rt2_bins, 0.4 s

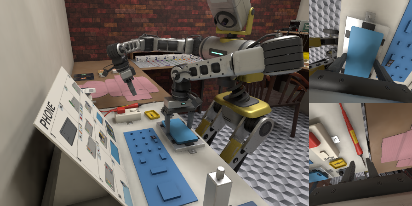R 465 -157 87, -34 4 -94, -11 -99 0, 33. L 390 154 33, 1 0 -100, 99 -10 1, 79. Base. Camera 743 719 409, -38 -84 -39, -91 41 0

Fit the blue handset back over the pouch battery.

0 128 128 128 128 128 128 178 126 131 128 128 128 128 78 128 128 128
